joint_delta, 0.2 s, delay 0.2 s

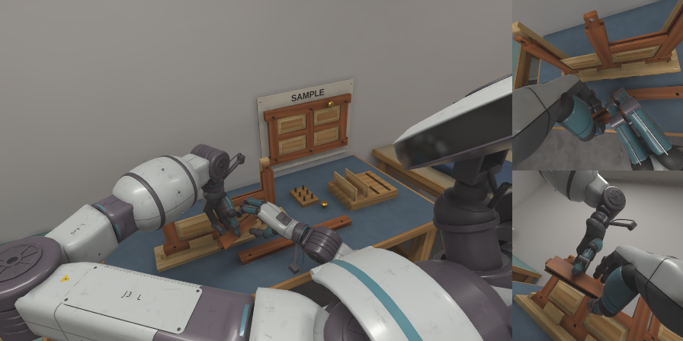R joints 38 6 -40 126 -17 -36 23, 639 171 1004, 75 43 -50, 44 26 86, 50, tips 21 22 153, 34 93 155, 9 93 154. L joints 127 60 -98 116 89 -87 84, 618 233 1007, -45 -25 -85, -75 -40 52, 17, tips 22 -38 153, 33 -76 154, 10 -75 154. Torso joints 429. Base. Camera -65 370 1610, 82 -28 -50, -37 -93 -9

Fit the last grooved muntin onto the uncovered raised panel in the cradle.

R504531501563528437500501t500500500i500500500m500499500 L499499500499500500500485t502483495i499509497m499508497 B500500500
